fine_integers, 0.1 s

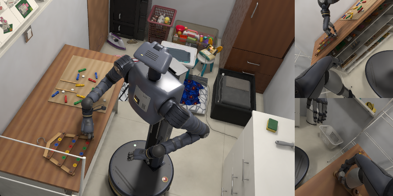R 348 -178 43, 0 0 -100, 53 85 0, 12, tips 16 31 125, 24 57 126, 7 59 125, -10 43 56, -22 42 51. L 199 137 35, 0 0 -100, -50 86 0, 96, tips 15 12 123, 21 -106 124, 4 -106 125, -13 -107 122, -28 -104 102. Base. Camera 870 747 1622, -49 -46 -74, -77 63 11
34785,-17786,4323,8594,30187,36,1190,1584,3122,12465,2408,5700,12582,666,5923,12517,-1021,4285,5588,-2194,4150,5072,19898,13734,3504,8167,-30311,8,9600,1507,1202,12308,2108,-10567,12423,400,-10621,12530,-1252,-10690,12154,-2812,-10438,10221,0,0,0

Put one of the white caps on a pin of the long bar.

34795,-17782,3905,8601,30180,44,0,1729,4628,12031,2207,4897,12299,621,5310,12257,-1058,4234,5566,-2124,4070,5142,19893,13729,3503,8167,-30312,5,9600,1507,1202,12308,2108,-10567,12423,400,-10621,12530,-1252,-10690,12154,-2812,-10438,10221,-1,-1,3
